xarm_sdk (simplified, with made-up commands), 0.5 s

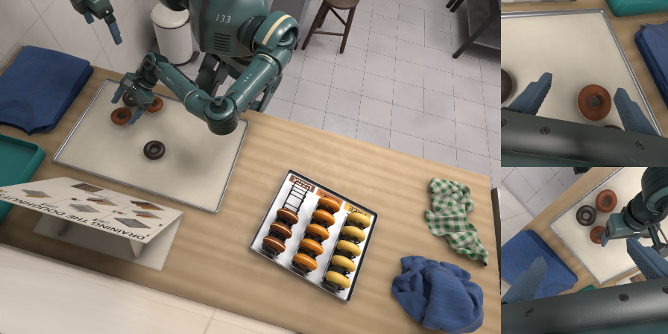R 377 -176 1107, 0 0 -100, 0 100 0, 110. L 469 -86 886, 69 -23 -69, -17 -97 15, 86. Base. Camera 701 555 1738, -37 -19 -91, -62 78 9
right.set_servo_cartesian([377.4, -175.7, 1106.6, -180.0, 0.0, -179.9])
right.set_gripper_position(850)
left.set_servo_cartesian([468.7, -85.8, 885.5, 167.4, -45.2, -1.1])
left.set_gripper_position(665)
base.move(0.0, 0.0, 0.0)

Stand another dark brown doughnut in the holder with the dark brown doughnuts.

right.set_servo_cartesian([377.3, -175.7, 1106.8, -180.0, 0.0, -179.9])
left.set_servo_cartesian([466.3, -134.4, 849.7, 179.4, -46.8, -20.1])
base.move(-0.1, 0.1, 0.0)
